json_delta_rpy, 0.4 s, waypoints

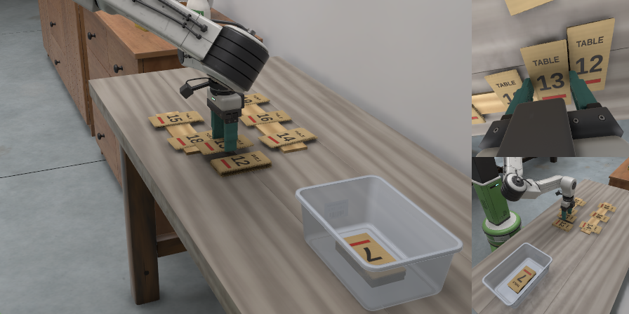R 664 52 840, 0 0 -100, 0 -100 0, 65. Base. Camera 113 -1283 1498, 36 82 -44, 92 -40 0

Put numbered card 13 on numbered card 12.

{"arm": {"position": {"x": 8.9, "y": -56.3, "z": -0.6}, "grip": 0.67}, "base": {"forward": 0.0, "left": -0.1, "turn_left": 0.0}}
